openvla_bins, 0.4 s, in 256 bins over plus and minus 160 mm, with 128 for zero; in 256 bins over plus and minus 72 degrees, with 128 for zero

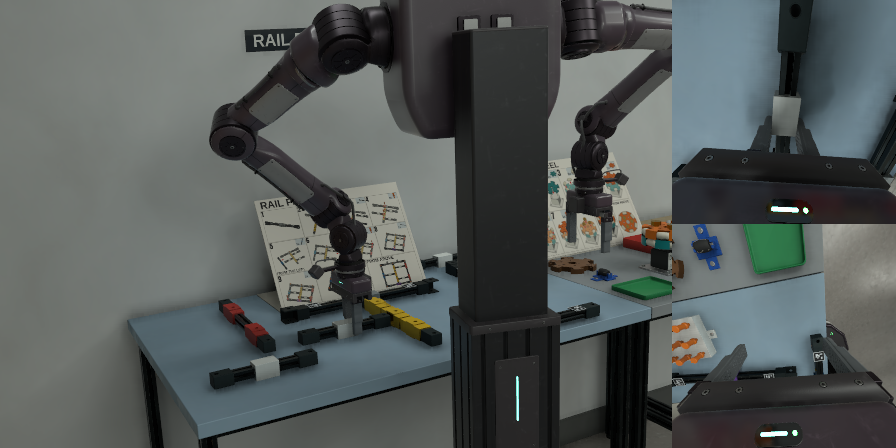R 598 43 1777, 6 98 21, 35 18 -92, 110. L 39 231 1693, 6 98 21, -43 -17 89, 30. Base. Camera 602, -6 -98 -21

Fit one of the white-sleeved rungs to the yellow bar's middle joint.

128 128 128 128 128 128 255 130 128 128 128 128 128 67 128 128 128
